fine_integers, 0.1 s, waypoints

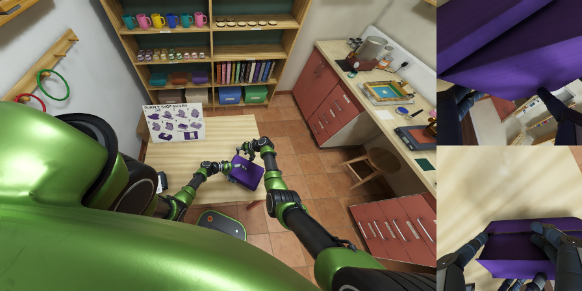R 572 30 902, -3 9 -100, -14 -99 -9, 70, tips 0 -44 145, 12 43 147, -12 43 146. L 439 18 880, 12 -74 -66, 72 -39 57, 89, tips 0 56 146, 12 -52 146, -12 -49 146. Base. Camera 95 26 1812, 46 19 -86, 38 -93 0
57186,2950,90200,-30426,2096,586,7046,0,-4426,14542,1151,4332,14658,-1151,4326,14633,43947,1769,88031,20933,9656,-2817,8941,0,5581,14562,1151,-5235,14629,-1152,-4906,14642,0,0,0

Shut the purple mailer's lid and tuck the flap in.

59768,2525,90906,-30418,2403,677,7027,0,-4451,14542,1151,4284,14685,-1152,4311,14653,43925,1665,86556,21001,9822,-2777,5971,0,3957,14581,1151,-4150,14723,-1152,-4001,14645,83,-37,-2
